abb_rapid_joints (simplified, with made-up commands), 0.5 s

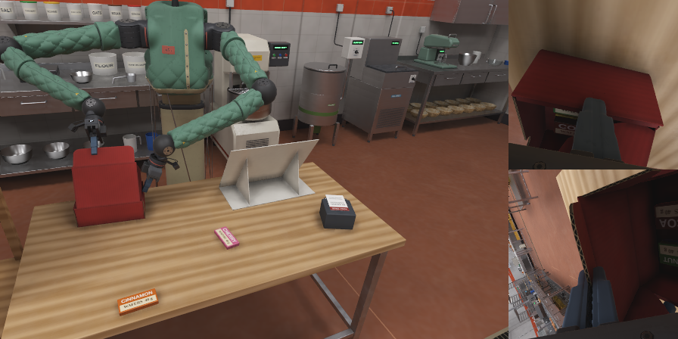R joints 82 64 -106 120 13 -49 -5, 787 -308 258, 82 11 -56, -56 -7 -83, 2. L joints 74 19 -101 84 83 -48 -17, 798 -137 93, 6 -43 -90, 99 14 0, 0. Torso joints 850. Base. Camera 1998 68 841, -86 18 -48, 17 98 6
T_ROB_R: MoveAbsJ [81.7,63.9,-106.4,120.1,13.3,-48.5,-4.9], v10, fine, tool0;
T_ROB_R: g_MoveTo 2.4;
T_ROB_L: MoveAbsJ [73.6,19.0,-100.8,84.0,82.7,-47.5,-17.2], v10, fine, tool0;
T_ROB_L: g_MoveTo 0.0;
Set_torso [850.0];
Set_base [0.0,0.0,0.0];

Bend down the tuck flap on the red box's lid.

T_ROB_R: MoveAbsJ [70.7,64.8,-101.3,120.1,-14.1,-49.6,9.9], v100, fine, tool0;
T_ROB_R: g_MoveTo 0.0;
T_ROB_L: MoveAbsJ [73.5,18.8,-101.1,83.7,82.7,-47.8,-17.3], v10, fine, tool0;
Set_base [-0.1,0.0,0.0];
